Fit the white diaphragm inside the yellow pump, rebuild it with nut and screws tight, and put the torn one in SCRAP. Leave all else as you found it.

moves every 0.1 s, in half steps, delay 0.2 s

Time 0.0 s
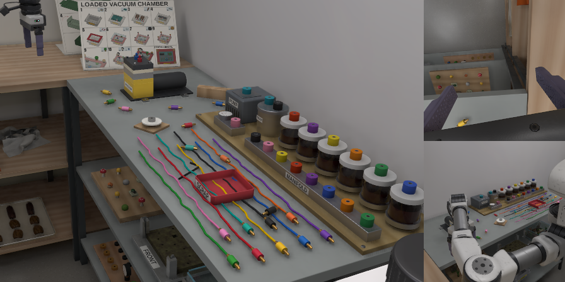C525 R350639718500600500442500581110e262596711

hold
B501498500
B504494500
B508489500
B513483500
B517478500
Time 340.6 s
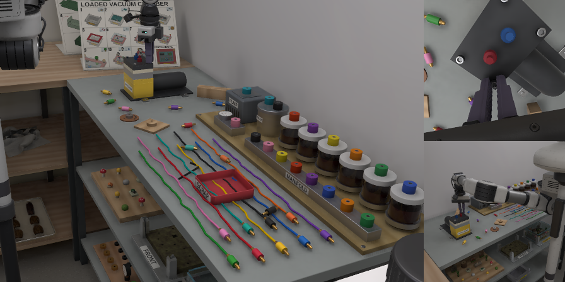C525 R451643712500600499522501598008e365577687

R500500500500606500500
R500500500500608500500
R500500500500608500500
R500500500500608500500
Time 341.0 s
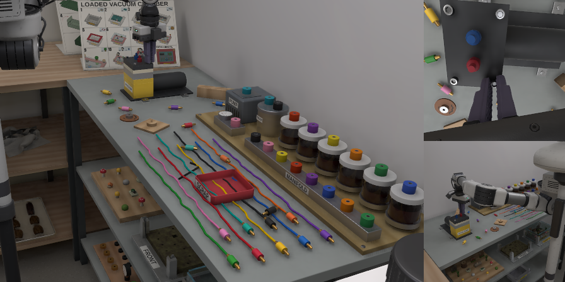C525 R451643712500600499578501563008e365581688

R500500500500608500500e497526505
R498500499500608500500
R498500499500606500500
R498500499500606500500
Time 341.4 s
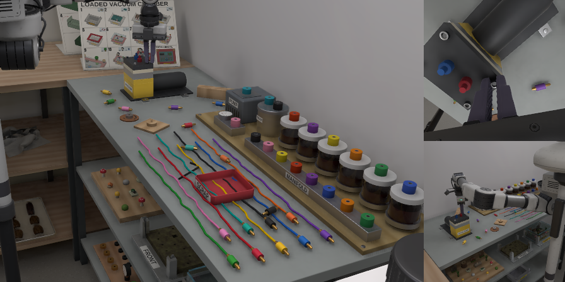C525 R451643712500600499599500486008e364585689

R498500499500608500500
R498500499500608500500
R498500499500608500500
R498500499500608500500
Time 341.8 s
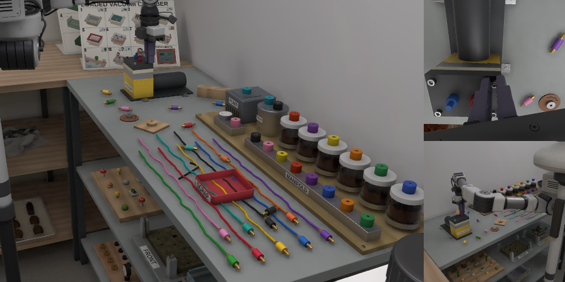C525 R451643712500600499559499419008e364589690

R498500499500608500500
R498500499500608500500
R498500499500608500500
R498500499500606500500
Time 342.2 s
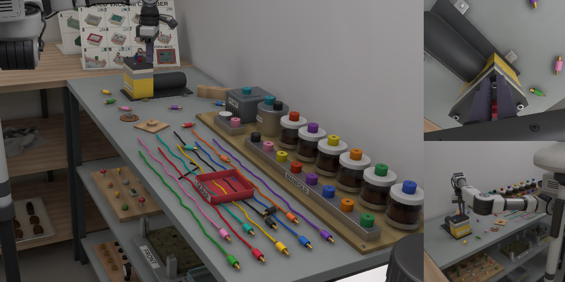C525 R451643712500600499472499404008e364592691

R498500499500606500500e501518503
R498500499500608500500
R500500500500608500500
R500500500500608500500
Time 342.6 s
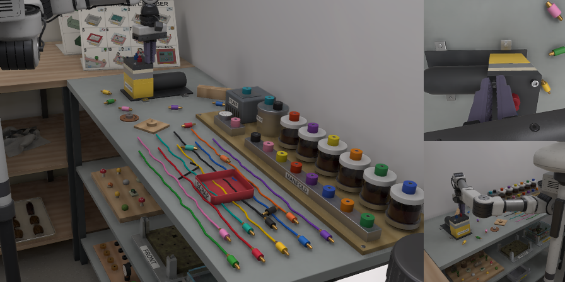C525 R451643712500600499411499453008e365595691

R500500500500608500500
R500500500500608500500
R500500500500608500500
R500500500500604500510
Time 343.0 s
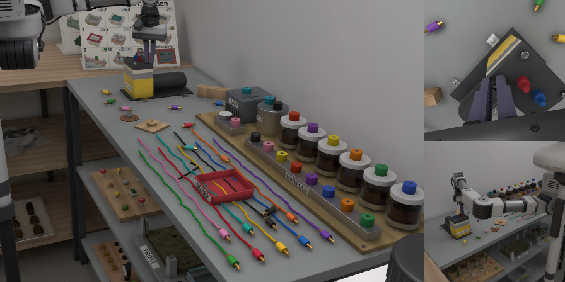C525 R451643712500600499403500522008e365596691

R500500500500582500508
R500500500500556500500
R500500500500528500500
hold
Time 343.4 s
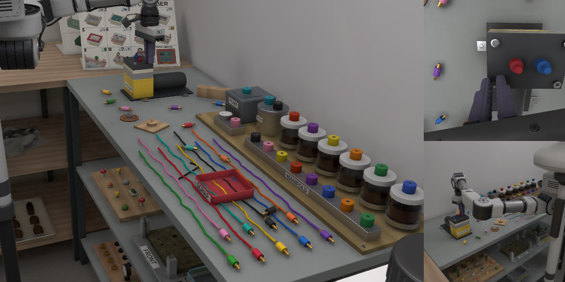C525 R451643712500600499438500578008e365598692

hold
R500500500500500500500
hold
hold
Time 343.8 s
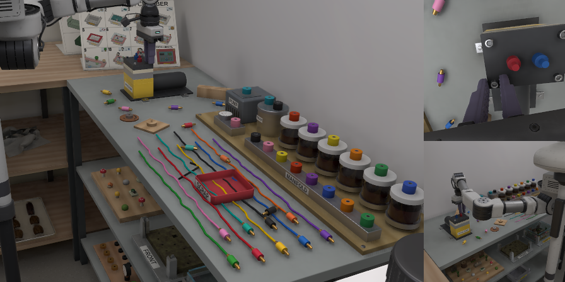C525 R451643712500600499444500583016e365598692

R500502500500466500500
R500500500500430500500
R500500500500408500500e500500500
R500500500500396500500
R500500500500390500500
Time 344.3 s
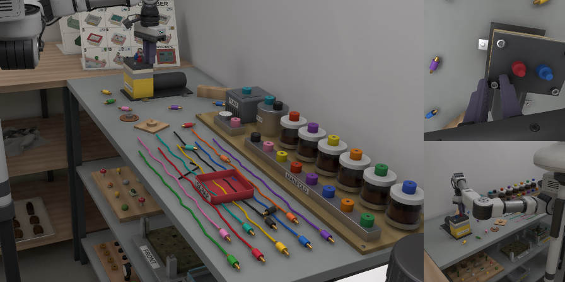C525 R451643712500600499420500560016e365597691

R500500500500388500500
R500500500501388498500
R500500500500388500500
R500500500500388500500
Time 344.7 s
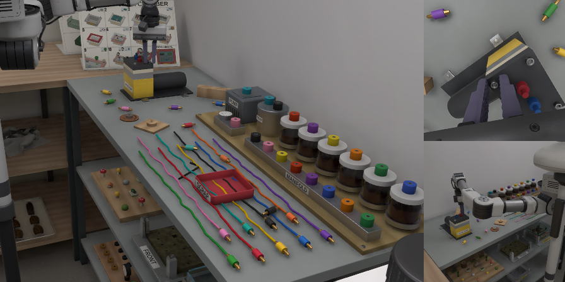C525 R451643712500600499402500482016e365596691

R500500500500390500500
R500498500500390500500
R500498500500388500500
R500500500500388500500
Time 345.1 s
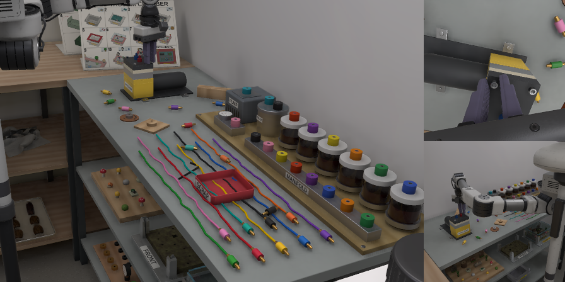C525 R451643712500600499447499415016e364594691

R500500500500388500500
R499500502500388500500
R500500500501390498500e496494498
R500500500501390498500
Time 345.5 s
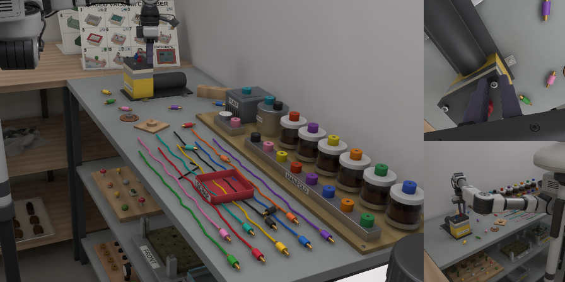C525 R451643712500600499528499404016e364591691

R500500500500388500500
R500500500500388500500
R500500500500388500500
R500500500500388500500
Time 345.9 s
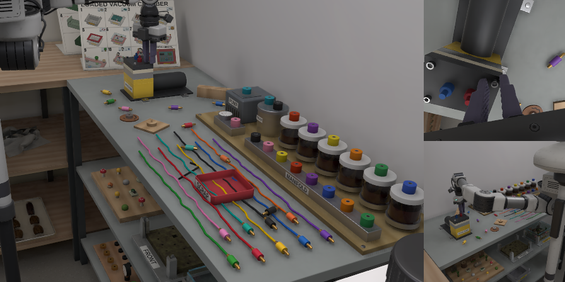C525 R451643712500600499590500456016e364588690

R500500500500390500500
R500500500500390500500
R500498500498388499500
R500500500500388500500
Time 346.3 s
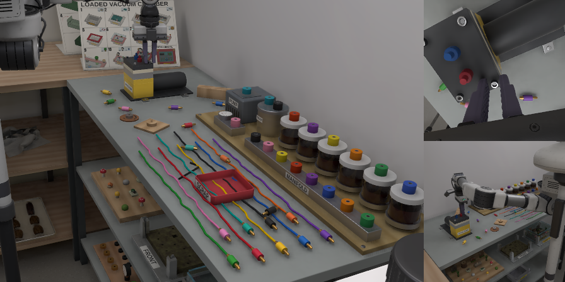C525 R451643712500600500593500537016e364584689

R500500500500394500484
R500500500500420500500
R500498500500452500500e498496499
R500500500500494500500
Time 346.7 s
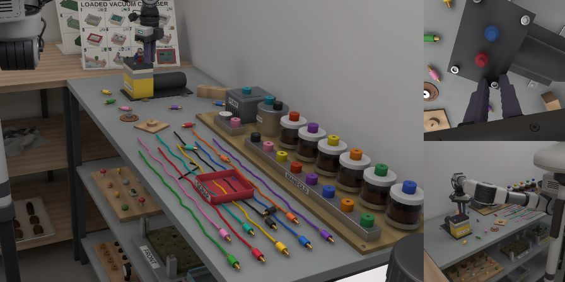C525 R451643712500600499538501592016e365579688

R500500500500534500500
R500500500500572500500
R500500500500598500500
R500500500500610500500
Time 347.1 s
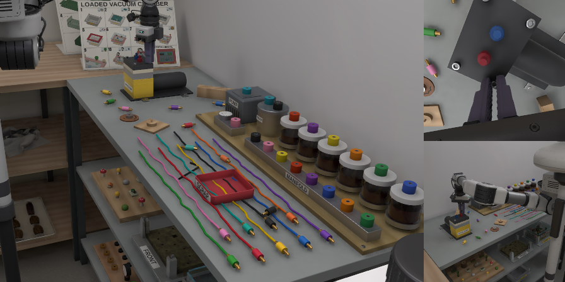C525 R451643712500600499544501590008e365579688

R500500500500612500500
R500500500500612500500
R500500500500610500500
R500500500500610500500
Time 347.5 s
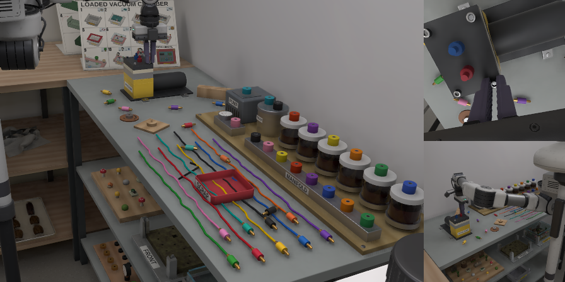C525 R451643712500600499595500530008e364583689

R500500500500612500500e502524505
R500500500500612500500
R500502500500612500500
R500502500500612500500
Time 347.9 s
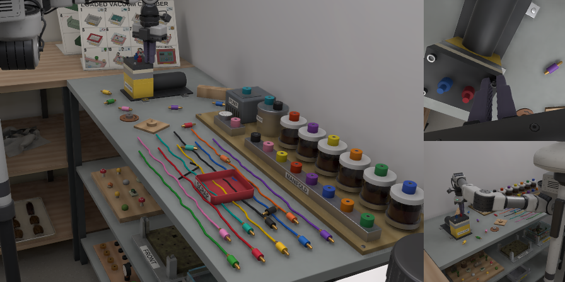C525 R451643712500600499586500449008e364588690

R500502500500610500500
R500502500500610500500
R500502500500612500500
R500502500500612500500
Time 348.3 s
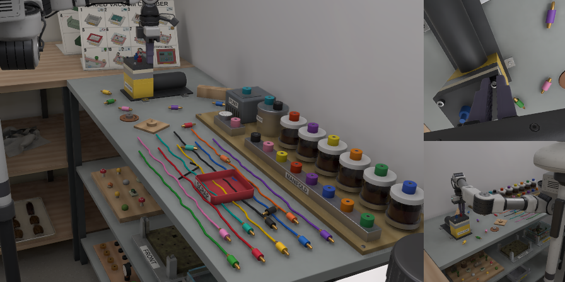C525 R451643712500600499520499402008e364591691

R500502500500612500500
R500502500500612500500
R500502500500612500500e499518502
R500502500500610500500
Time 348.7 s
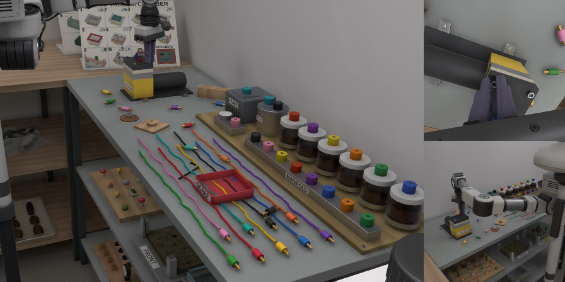C525 R451643712500600499441499420008e364593691

R500502500500610500500
R500502500500612500500
R500502500500612500500
R500502500500612500500
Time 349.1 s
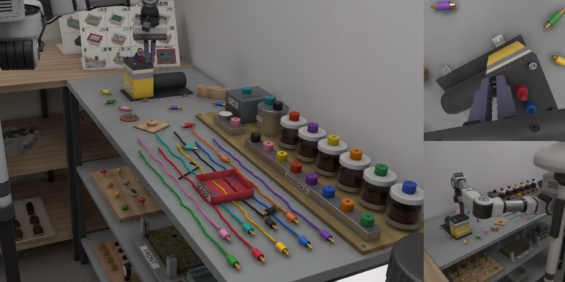C525 R451643712500600499401500490008e365596691

R500502500500608500510
R500502500500594500508
R500502500500576500500
R500502500500544500500
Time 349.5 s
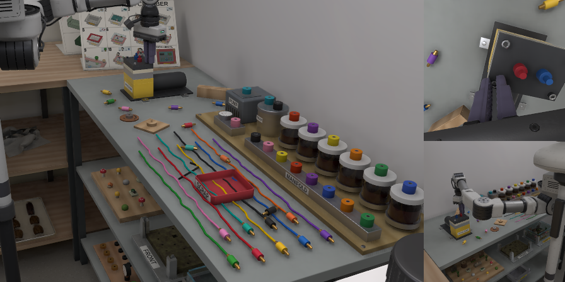C525 R451643712500600499424500565008e365597691

hold
hold
hold
hold
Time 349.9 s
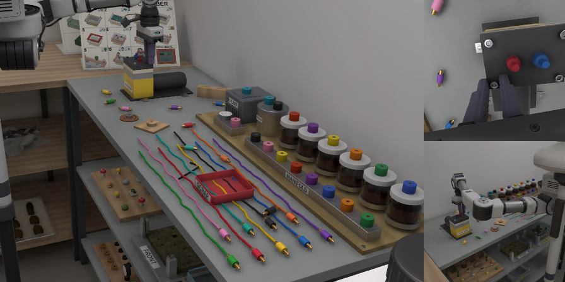C525 R451643712500600500444500583016e365598692

hold
R500500500500458500500
R500500500500414500500e500500500
R500500500500394500500
R500500500500390500500
R500500500500388500500
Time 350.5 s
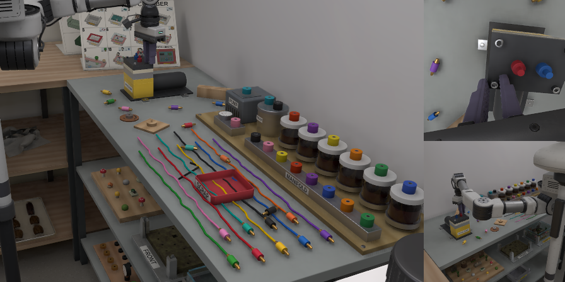C525 R451643712500600500421500562016e365598692

R500498500500388500500
R500498500500388500500
R500500500500388500500
R500500500501390498500
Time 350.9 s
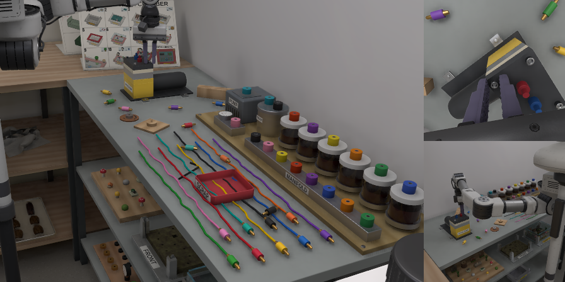C525 R451643712500600499401499484016e365596691

R500500500501390498500
R498500499500388500500
R500500500498388499500
R500500500498388499500e498496499
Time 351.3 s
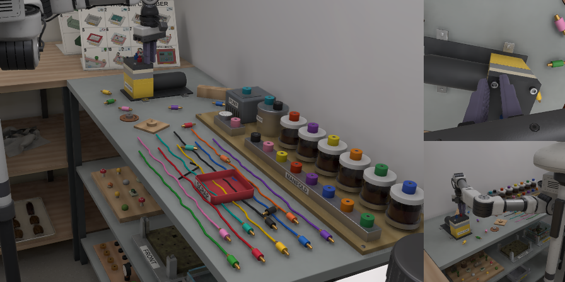C525 R451643712500600500446500416016e364594691

R500500500500388500500
R500500500500390500500
R500500500500390500500
R500500500500388500500
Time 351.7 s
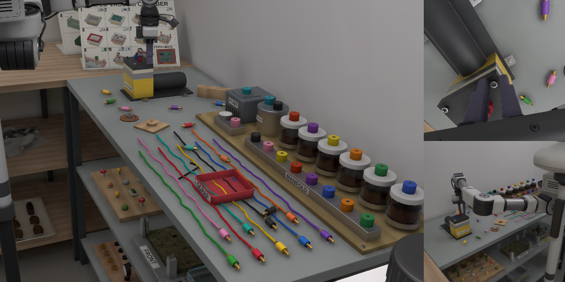C525 R451643712500600499527499404016e364592691

R500500500500388500500
R500500500500388500500
R500500500500388500500
R500500500500390500500
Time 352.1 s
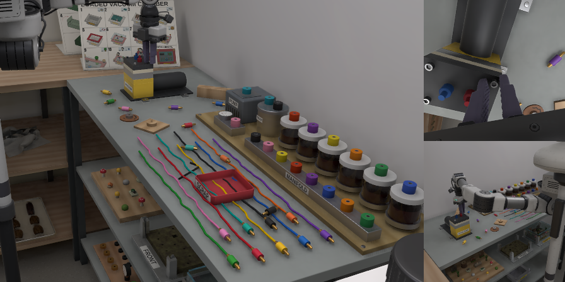C525 R451643712500600499589500455016e364588690

R500500500500390500500
R500498500500388500500
R500498500500388500500e502484496
R500500500500390500500
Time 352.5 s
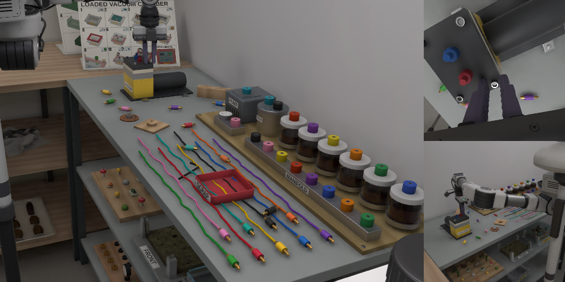C525 R451643712500600499589500545016e364583689

R500500500500394500484
R500500500500414500500
R500500500500442500500
R499500502498482499500
